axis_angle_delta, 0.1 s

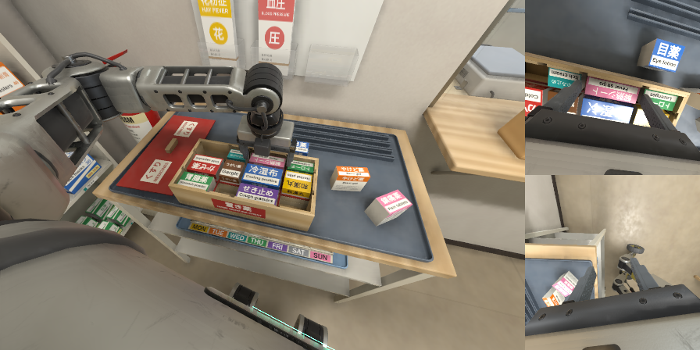R 288 -350 196, 0 -1 -100, -90 -43 0, 62. L 428 154 89, 21 4 -98, 17 -98 0, 104. Base. Head 23 52. Camera 109 30 451, 57 24 -79, 40 -92 0

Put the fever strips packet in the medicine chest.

right position: 0.0 0.0 0.0
left position: 0.0 -0.1 0.1; rotation: 0.79 0.58 -0.19 0.3; gripper: 10.4
base: 0.0 0.0 0.0
